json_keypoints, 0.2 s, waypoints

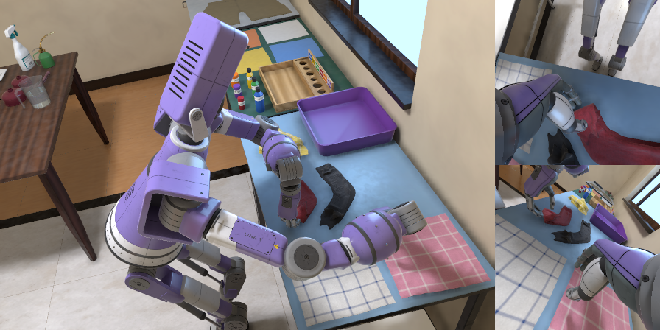R 585 -109 854, 0 0 -100, -17 99 0, 48, tips 15 15 124, 21 78 126, 4 79 125, -12 79 122. L 349 72 806, 31 46 -83, 43 71 56, 34, tips 15 -22 124, 21 -71 126, 4 -72 125, -12 -72 121. Base. Camera 302 -881 1876, -6 75 -66, 99 -3 -13
{"right": {"points": [584.7, -108.6, 973.9, 590.6, -142.0, 853.9, 579.3, -75.2, 853.9], "thumb": [15.2, 15.4, 124.4], "index": [21.0, 77.9, 125.5], "middle": [4.0, 78.5, 125.2], "ring": [-12.3, 78.6, 121.9]}, "left": {"points": [312.6, 15.8, 906.1, 361.1, 90.9, 821.6, 337.9, 52.2, 791.3], "thumb": [15.1, -22.0, 124.5], "index": [21.2, -71.1, 125.8], "middle": [4.1, -71.5, 125.4], "ring": [-12.2, -71.8, 121.4]}, "base": [0.0, 0.0, 0.000]}

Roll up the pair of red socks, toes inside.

{"right": {"points": [584.7, -108.7, 973.8, 590.6, -142.3, 853.8, 579.2, -75.0, 853.8], "thumb": [15.4, 15.3, 124.4], "index": [21.0, 78.1, 125.5], "middle": [4.1, 78.8, 125.0], "ring": [-12.3, 78.7, 121.9]}, "left": {"points": [311.7, 15.2, 902.4, 360.8, 90.6, 818.7, 338.4, 52.7, 788.4], "thumb": [15.0, -22.2, 124.4], "index": [21.3, -70.6, 125.8], "middle": [4.1, -70.5, 125.4], "ring": [-12.3, -72.6, 121.4]}}
